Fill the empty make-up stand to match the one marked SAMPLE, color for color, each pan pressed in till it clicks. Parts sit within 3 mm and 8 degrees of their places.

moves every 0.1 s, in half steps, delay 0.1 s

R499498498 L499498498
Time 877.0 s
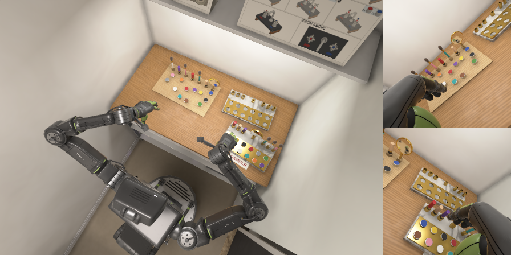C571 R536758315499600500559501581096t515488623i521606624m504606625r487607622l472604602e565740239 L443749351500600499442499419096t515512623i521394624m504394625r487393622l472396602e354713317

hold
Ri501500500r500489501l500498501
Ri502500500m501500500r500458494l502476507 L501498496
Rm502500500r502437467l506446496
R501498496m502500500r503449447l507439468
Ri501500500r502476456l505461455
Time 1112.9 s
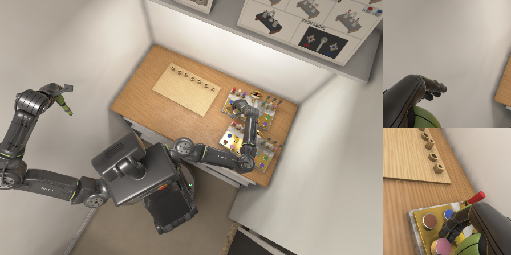C571 R570813385500600500474500597023t515527624i524564625m506565625r490543556l478541551e561760290 L366692345500600500548499412096t515512623i521394624m504394625r487393622l472396602e337683271

hold
hold
R498498501
hold
R496498501
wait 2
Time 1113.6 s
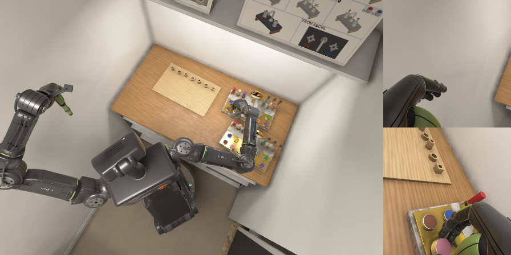C571 R570813385500600500474500597023t515527624i524564625m506565625r490543556l478541551e562760290 L366692345500600500548499412096t515512623i521394624m504394625r487393622l472396602e337683271

hold
R502498499
R504502501
R504506501
R502508499
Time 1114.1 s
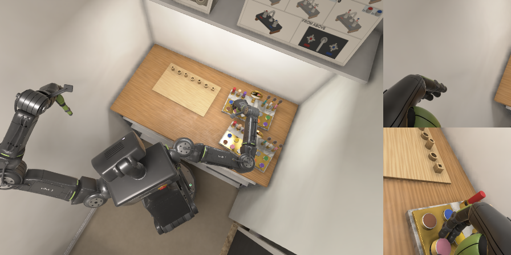C571 R570814385500600500474500597023t515527624i524564625m506565625r490543556l478541551e562760290 L366692344500600500548500412096t515512623i521394624m504394625r487393622l472396602e337683271

R500508500
R498506501
R498498501
R500496500
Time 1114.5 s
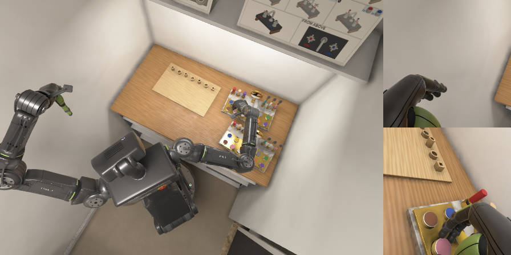C571 R570815385500600500474500597023t515526624i524564625m506565625r490543556l478541551e562760290 L366692344500600500548500412096t515512623i521394624m504394625r487393622l472396602e337683271

hold
hold
hold
hold
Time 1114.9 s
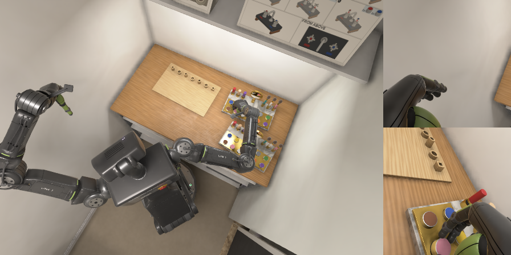C571 R571815385500600500474500597023t515526624i524564625m506565625r490543556l478541551e562760290 L366692345500600500548500412096t515512623i521394624m504394625r487393622l472396602e337683271

hold
R498496501
R498494501
R498494501
hold
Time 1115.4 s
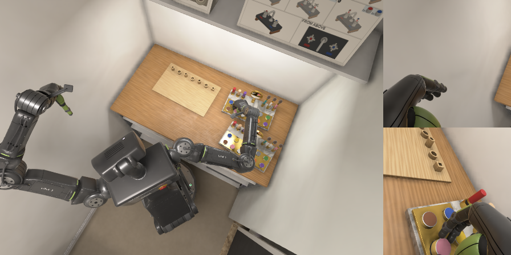C571 R571814385500600500474500597023t515526624i524564625m506565625r490543556l478541551e562760290 L366692345500600500548500412096t515512623i521394624m504394625r487393622l472396602e337683271

R498500499
R498504499
R498508501
R498508501
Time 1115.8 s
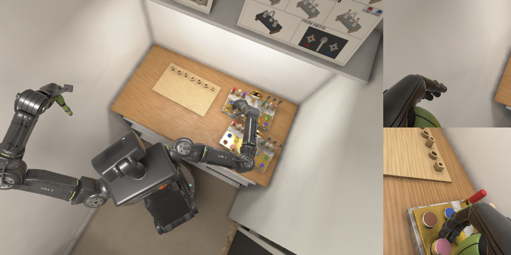C571 R570815385500600500474500597023t515526624i524564625m506565625r490543556l478541551e562760290 L366692344500600500548500412096t515512623i521394624m504394625r487393622l472396602e337683271

R498498501
Rt499512497i498496499m500496499
hold
hold
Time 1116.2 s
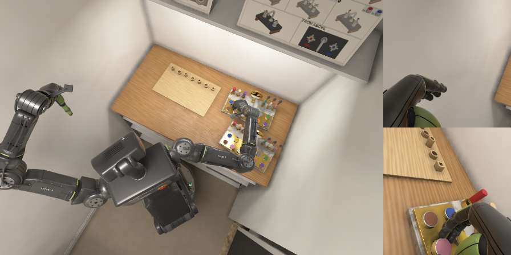C571 R570815385500600500474500597023t515526624i524564625m506565625r490543556l478541551e562760290 L366692345500600500548500412096t515512623i521394624m504394625r487393622l472396602e337683271

R500498500
hold
hold
R499496502
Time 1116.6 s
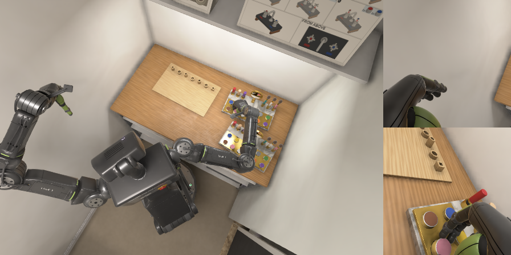C571 R570815385500600500474500597024t515526624i523564625m506565625r490543556l478541551e562760290 L366692344500600500548500412096t515512623i521394624m504394625r487393622l472396602e337683271

R498494501
R498494501
R496496499
R495500497
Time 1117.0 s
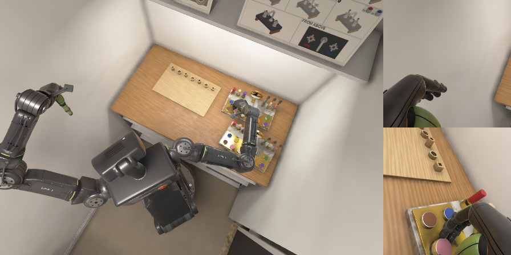C571 R570814385500600500474500597024t514526624i523564625m506565626r490543556l478541551e562760290 L366692345500600500548500412096t515512623i521394624m504394625r487393622l472396602e337683271

R497504497
R498506499
R498508501
R498498501
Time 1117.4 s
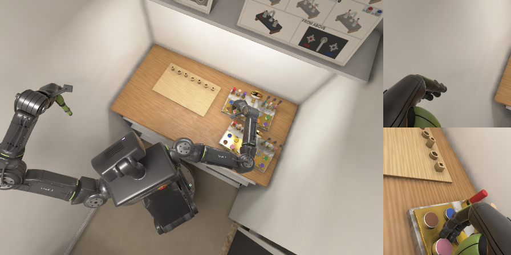C571 R570815385500600500474500597023t514526624i523564625m506565625r490543556l478541551e562760290 L366692344500600500548500412096t515512623i521394624m504394625r487393622l472396602e337683271

R500496500
hold
hold
hold
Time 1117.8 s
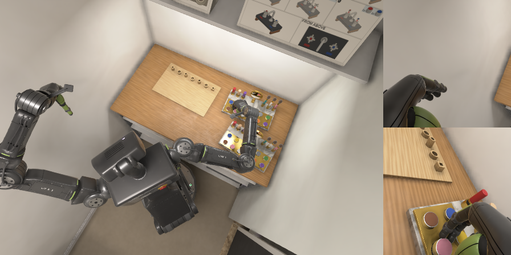C571 R570815385500600500474500597024t514526624i523564625m506566626r490543556l478541551e562760290 L366692345500600500548500412096t515512623i521394624m504394625r487393622l472396602e337683271

hold
hold
R500496500
R498492501
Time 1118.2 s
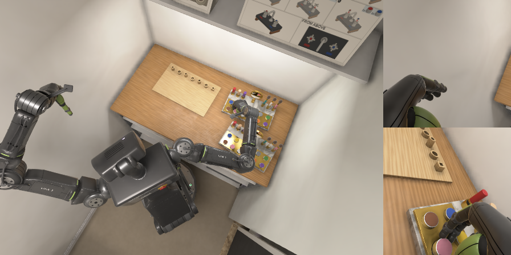C571 R570815385500600500474500597024t514526624i523564625m506566626r490543556l478541551e562760290 L366692344500600500548500412096t515512623i521394624m504394625r487393622l472396602e337683271

R495492497
R492494494
R494498493
R495504497
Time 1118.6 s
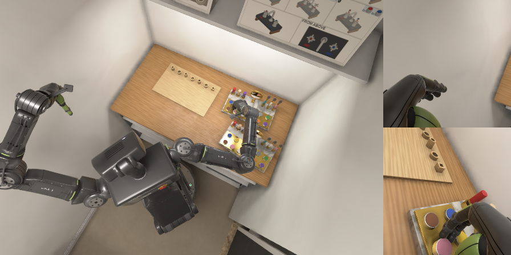C571 R570814384500600500474500597024t514526624i523564625m506566626r490543556l478541551e562760289 L366692345500600500548499412096t515512623i521394624m504394625r487393622l472396602e337683271

R496508501
R498510501
R499494498t503511498i500496499m500492498
hold
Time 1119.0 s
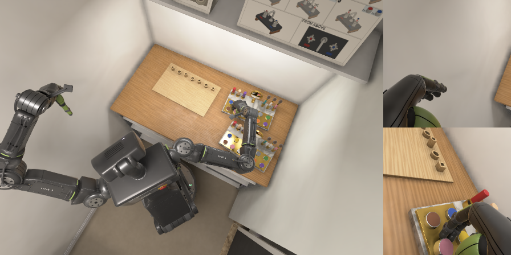C571 R569816385500600500474500597023t513527624i523563625m506567626r490543556l478541551e561760289 L366692344500600500548500412096t515512623i521394624m504394625r487393622l472396602e337683271

hold
hold
hold
hold
R499498502t499507498i500499499m500494497
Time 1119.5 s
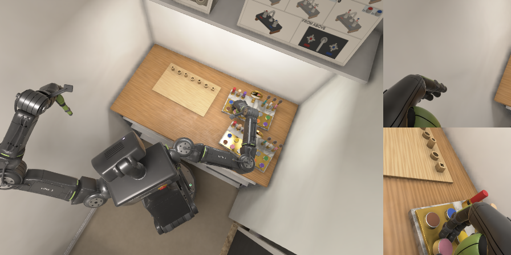C571 R569815384500600500474500597022t515527624i523563625m506566626r490543556l478541551e561759289 L366692344500600500548500412096t515512623i521394624m504394625r487393622l472396602e337683271

R499496504
R499496504i500499500
hold
hold
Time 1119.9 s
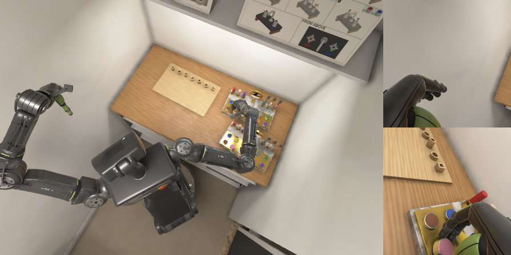C571 R570814385500600500474500597023t515527624i524563625m507566626r490543556l478541551e562759290 L366692345500600500548500412096t515512623i521394624m504394625r487393622l472396602e337683271

hold
R499498498
R501500498
Rt500508498i499498499m500494498
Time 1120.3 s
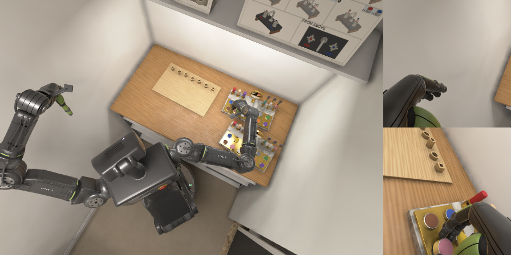C571 R570814385500600500474500597023t515527624i524563625m507566626r490543556l478541551e562759290 L366692345500600500548500412096t515512623i521394624m504394625r487393622l472396602e337683271

hold
R498498499t500509498
hold
hold
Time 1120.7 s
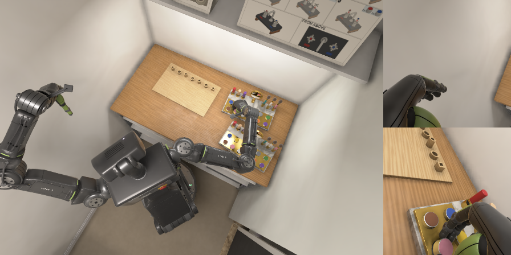C571 R570815385500600500474500597023t515527624i523563625m507566626r490543556l478541551e562760290 L366692345500600500548500412096t515512623i521394624m504394625r487393622l472396602e337683271

hold
R496498499
R496500499
R498502501
R500502500
R498502501
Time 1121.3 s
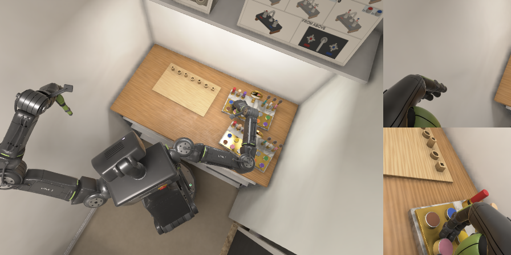C571 R570815385500600500474500597023t515527624i523563625m507566626r490543556l478541551e562760290 L366692345500600500548500412096t515512623i521394624m504394625r487393622l472396602e337683271

R498502499
R498502499
hold
R498500501
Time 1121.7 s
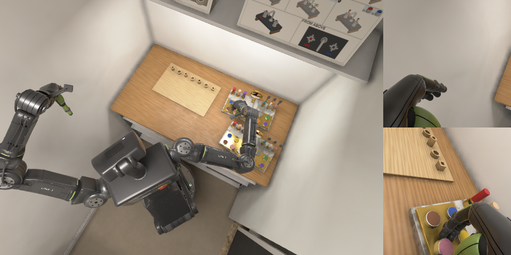C571 R570816385500600500474500597023t515527624i523563625m507566626r490543556l478541551e561760290 L366692345500600500548500412096t515512623i521394624m504394625r487393622l472396602e337683271

hold
hold
Rt501507499i500499500m500495499
Rt500502500m500498500
Rt500499500i500501500m500501500
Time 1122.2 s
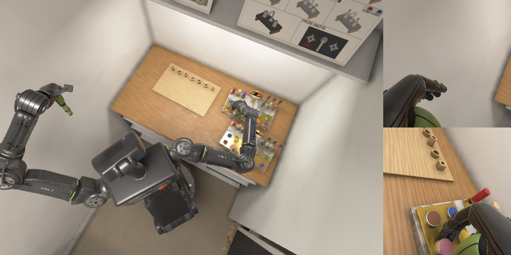C571 R570817385500600500474500597023t515527624i523563625m507566626r490543556l478541551e561760290 L366692344500600500548500412096t515512623i521394624m504394625r487393622l472396602e337683271

Rt500497500i500503500m500504500
Rt500496500i500506500m500506500
Rt500492500i500509501m500510500r500498504l500499504
Rt500495500i500508500m500509499r500499504l500499503
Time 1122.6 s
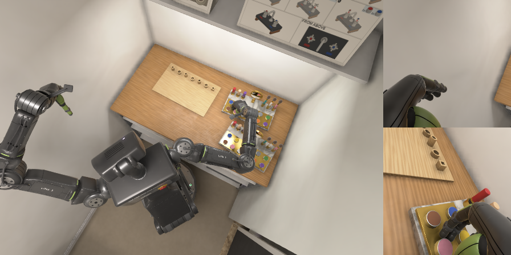C571 R570817385500600500474500597029t515524624i523566625m507569626r490543556l478541551e561760290 L366692344500600500548500412096t515512623i521394624m504394625r487393622l472396602e337683271

Rm499507499r500498507l501498506
Rm499502500l500500503
Rm500498500r500500504l500500503
R498496499r500500502l500500502
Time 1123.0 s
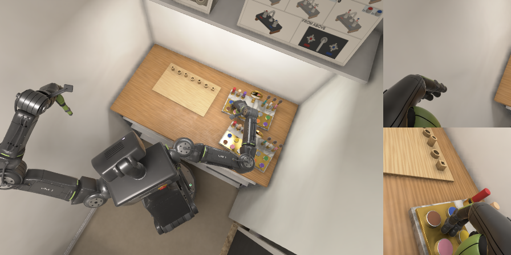C571 R570817385500600500474500597042t515519624i523574625m506578625r490540562l478540556e561760290 L366692345500600500548500412096t515512623i521394624m504394625r487393622l472396602e337683271

R499484496498500499500r500500502
R502474491496500499500
R506476478489500497500r500500502l501500501
R509488464482500494500
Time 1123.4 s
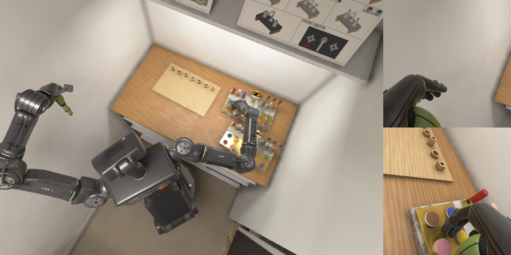C571 R570814384500600499474501597041t515518624i523574625m507575625r490540565l478540558e562758290 L366692345500600500548500412096t515512623i521394624m504394625r487393622l472396602e337683271

R507502471484500496500
R503512487491500498500
R499518496l500499501
R499524496i501501501m500500501
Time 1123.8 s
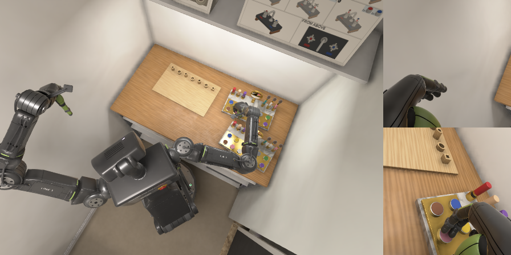C571 R572813379503599489475511596041t515518624i523574625m507575625r490541566l479540559e563754289 L366692344500600500548500412096t515512623i521394624m504394625r487393622l472396602e337683271

R501524496
R502522493
Rm500502502
Ri501504501m500503502
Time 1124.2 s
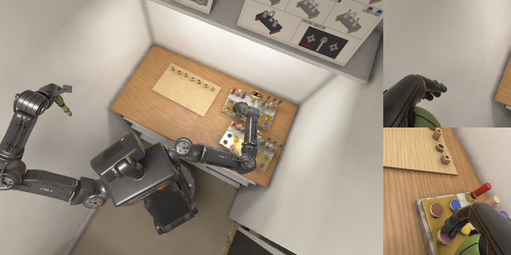C571 R571814379503600491475509596039t515518624i523572624m506573624r490540566l478539560e562755289 L366692344500600500548500412096t515512623i521394624m504394625r487393622l472396602e337683271

R502520491i501503501m500502501
R502510491t501505500i500500501m500499501r500500499l501501499
R500494492t501509499i500498500m500497500r500500497l501500498
R492466484t501512498i500495499m500494499l501500497e499490490
